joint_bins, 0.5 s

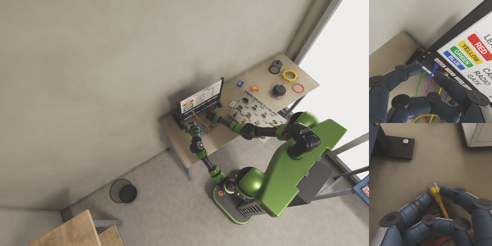R joints -9 31 48 139 54 15, 671 -258 871, -12 -55 -83, -99 4 12, 0, tips 0 -9 149, 12 22 147, -12 -20 99. L joints -3 5 115 -123 52 -87, 661 95 1151, 81 -21 -55, 14 -83 53, 0, tips 0 13 146, 12 -21 146, -12 22 97. Torso joints 728. Base. Camera 146 537 2552, 35 -27 -89, -68 -73 -5

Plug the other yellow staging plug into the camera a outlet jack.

128 115 151 132 135 120 0 128 129 127 128 128 128 128 128 128 128 128 128 128 128 128 0 128 128 128 128 128 128 128 128 128 128 128 128 128
